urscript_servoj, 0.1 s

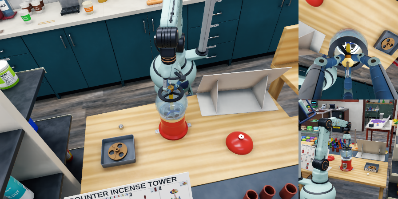R joints 19 0 97 4 73 79, 395 -124 305, -1 0 -100, -14 -99 0, 22, tips 0 -19 146, 16 8 145, -18 9 146. Torso joints 143. Base. Camera 1082 -255 939, -71 3 -70, 16 98 -12
servoj([0.3279, 0.0082, 1.6871, 0.0663, 1.2688, 1.3738])
rq_move(216)
set_thumb([0.000, -0.019, 0.146])
set_index([0.016, 0.008, 0.145])
set_middle([-0.018, 0.009, 0.146])
set_torso([0.143])
set_base([0.000, 0.000, 0.0000])

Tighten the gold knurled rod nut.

servoj([0.3353, 0.0021, 1.6957, 0.0678, 1.2606, 1.8457])
rq_move(243)
set_thumb([0.000, -0.001, 0.137])
set_index([-0.008, 0.001, 0.132])
set_middle([0.005, -0.006, 0.132])
set_base([0.000, 0.000, 0.0001])
